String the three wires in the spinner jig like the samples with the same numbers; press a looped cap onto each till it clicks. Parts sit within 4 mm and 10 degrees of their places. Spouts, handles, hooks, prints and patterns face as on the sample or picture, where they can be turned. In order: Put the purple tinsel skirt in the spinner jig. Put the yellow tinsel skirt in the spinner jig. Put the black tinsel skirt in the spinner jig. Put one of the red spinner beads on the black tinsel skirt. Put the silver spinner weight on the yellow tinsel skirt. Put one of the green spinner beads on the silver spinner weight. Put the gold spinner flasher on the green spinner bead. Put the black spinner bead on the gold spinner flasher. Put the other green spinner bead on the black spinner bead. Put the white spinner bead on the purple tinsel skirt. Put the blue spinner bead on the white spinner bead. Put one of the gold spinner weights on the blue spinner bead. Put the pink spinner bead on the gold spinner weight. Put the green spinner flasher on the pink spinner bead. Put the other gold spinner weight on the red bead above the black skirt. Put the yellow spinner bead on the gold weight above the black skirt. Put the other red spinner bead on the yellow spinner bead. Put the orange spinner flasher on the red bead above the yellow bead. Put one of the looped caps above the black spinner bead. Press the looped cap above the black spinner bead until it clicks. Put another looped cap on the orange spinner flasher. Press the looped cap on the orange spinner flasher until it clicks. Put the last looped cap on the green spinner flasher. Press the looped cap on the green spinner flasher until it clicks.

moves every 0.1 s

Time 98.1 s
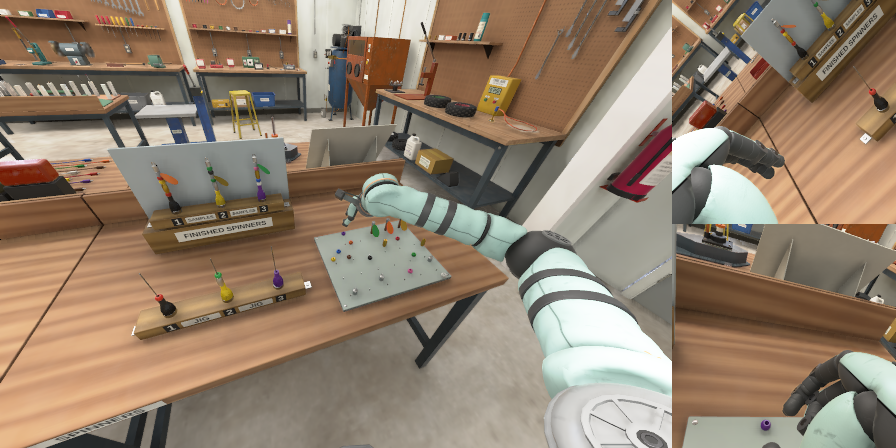C540 R514601378458590510525501597014t514521591i514558592m505536562e591567313 L386558248500600500534500406081t513510603i518411604m503410605e381550163 E480532

R544511524501513500500
R543511524500514499500
R543511524500514499500
R543511524500513499500
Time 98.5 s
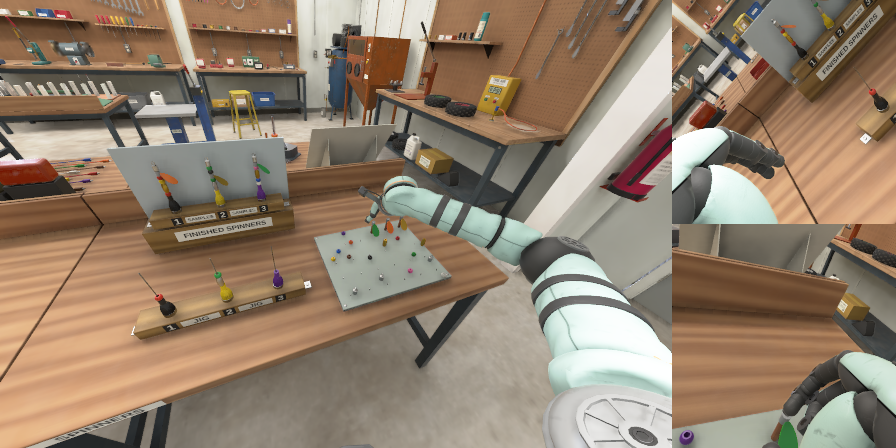C540 R534606390461590518544501590014t514521591i514558592m505536562e596568310 L386558248500600500534500406081t513510603i518411604m503410605e381550163 E480532

R544511524500513500500
R544511525501514500500
R543511524501514499500
R542512523500514499500e493502504
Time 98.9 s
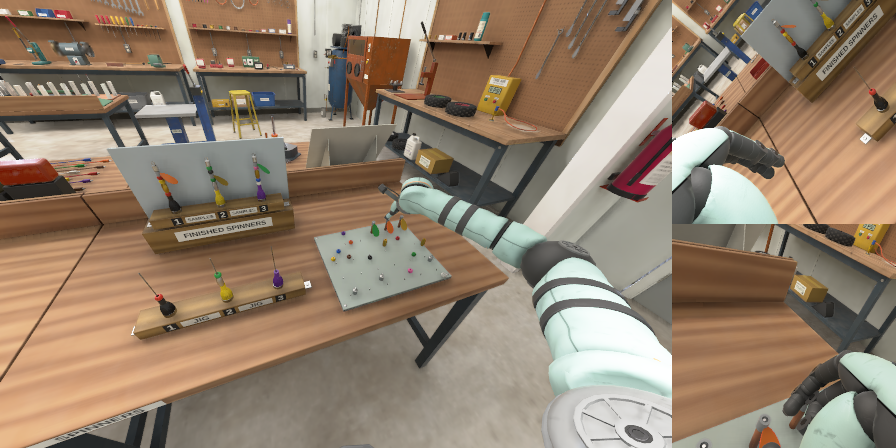C540 R553612401466591526561501579014t514521591i514558592m505536562e596569309 L386558248500600500534500406081t513510603i518411604m503410605e380550163 E480532

R540514523500513500500
R534515519501511499500
R526513515501509499500
R517510510501507499500
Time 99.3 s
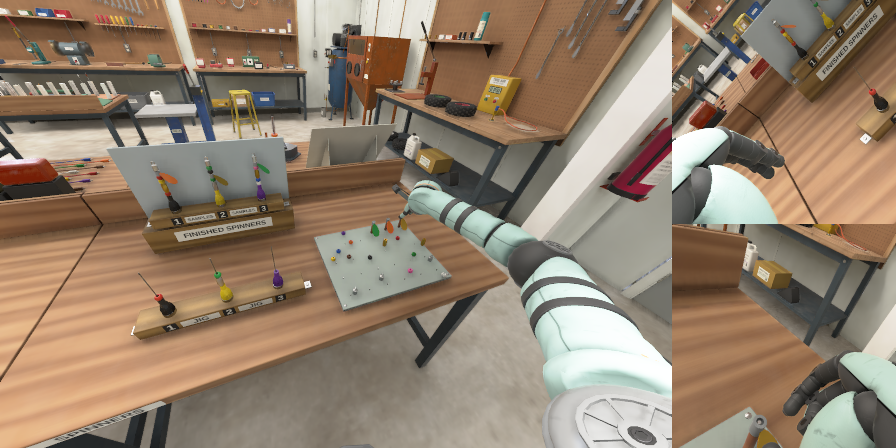C540 R569619410471591531574501567014t514521591i514558592m505536562e592571311 L386558248500600500534500406081t513510603i518411604m503410605e380550163 E480532

R510506505501505499500
R505502502
hold
R500499499500500500500
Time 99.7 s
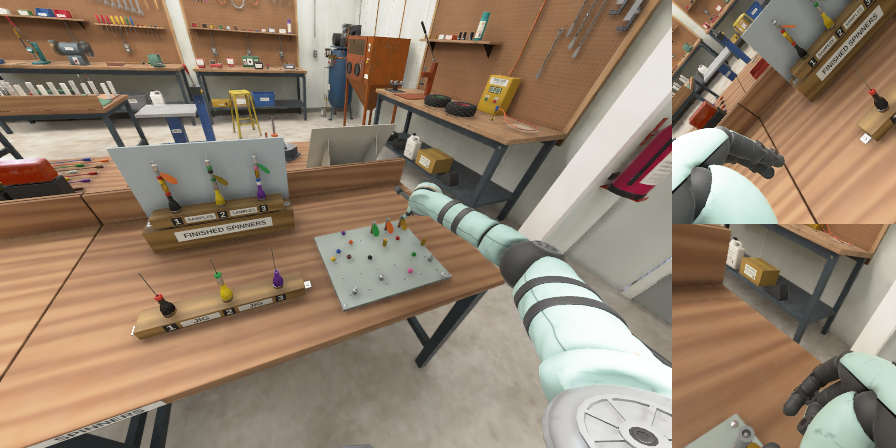C540 R572621412473591532577500564014t514521591i514558592m505536562e590572312 L386558248500600500534500406081t513510603i518411604m503410605e381550163 E480532

hold
hold
R497500502
R494503505
R493509507
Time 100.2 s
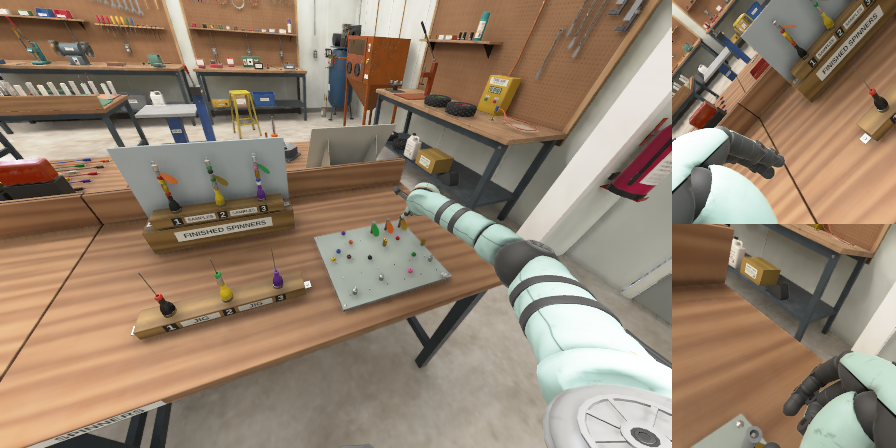C540 R570622414473591532577500564014t514521591i514558592m505536562e587573313 L386558248500600500534500406081t513510603i518411604m503410605e380550163 E480532

R493513507
R496512504
R499508501
R500503499
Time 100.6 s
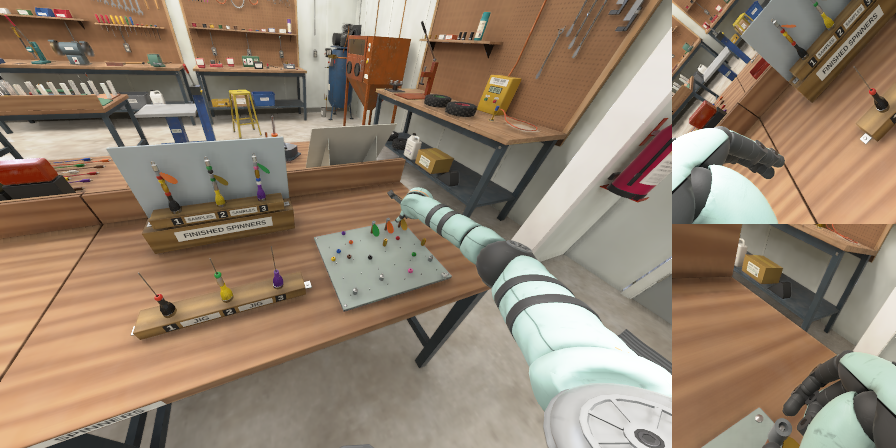C540 R569628416473591532577500564014t514521591i514558592m505536562e582575315 L386558248500600500534500406081t513510603i518411604m503410605e381550163 E480532

hold
hold
hold
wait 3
R500498498
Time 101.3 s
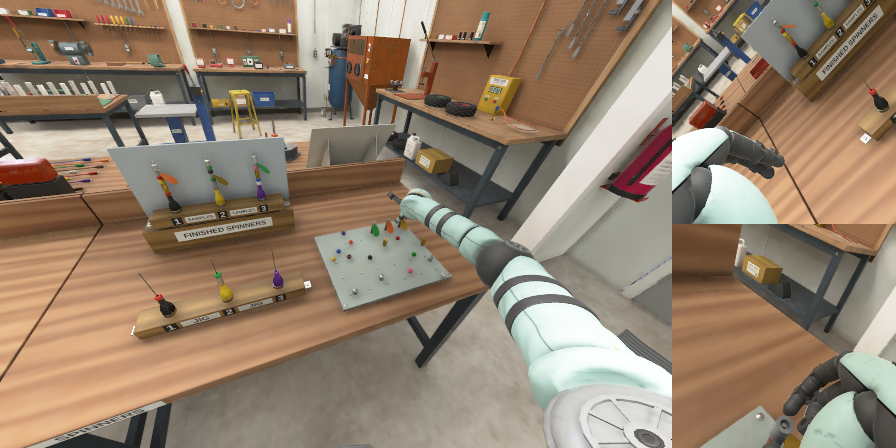C540 R568628416473591532577500564014t514521591i514558592m505536562e581576315 L386558248500600500534500406081t513510603i518411604m503410605e381550163 E480532

hold
hold
Rt501503500i501497500
R500499499t501505500i501495500
hold
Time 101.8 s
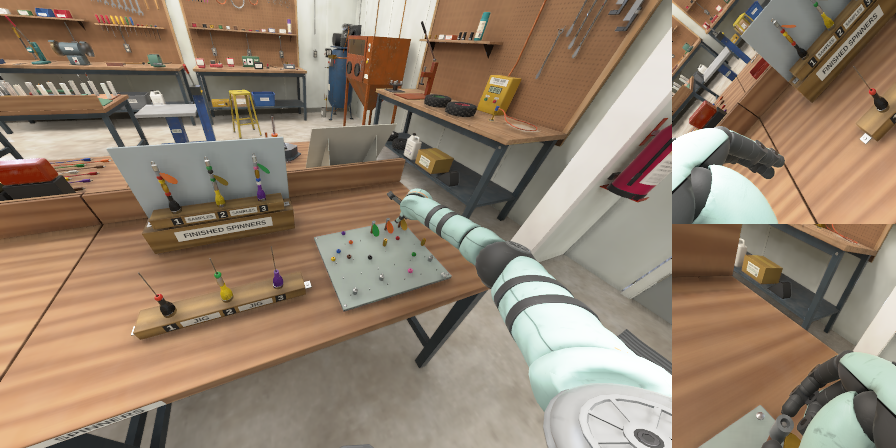C540 R568628416473591532577500564010t514523591i515556592m505536562e582576315 L386558248500600500534500406081t513510603i518411604m503410605e381550163 E480532

Ri500495500
Ri500495500
Rt500501499i500495500
Rt500502500i501495500
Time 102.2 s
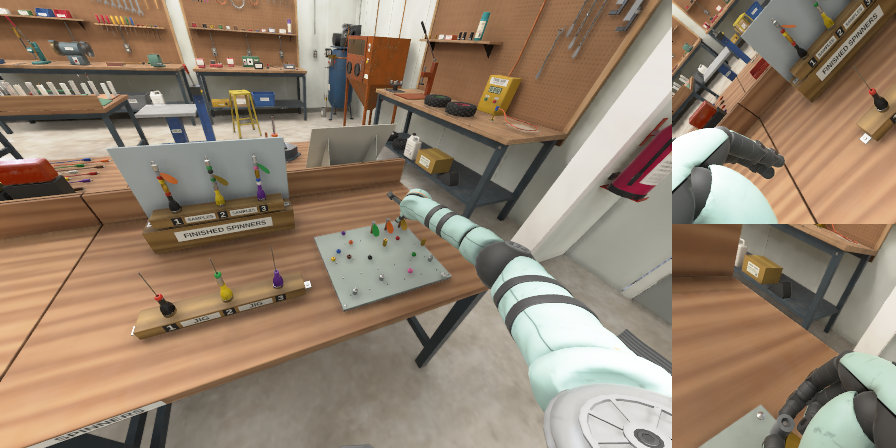C540 R568628416473591532577500564004t515526591i515550592m505536562e581576315 L386558248500600500534500406081t513510603i518411604m503410605e381550163 E480532

Rt500503500i501495500
Rt500503500i501495500
Rt500500499i500498499
Rt500502498i500497497m500500498
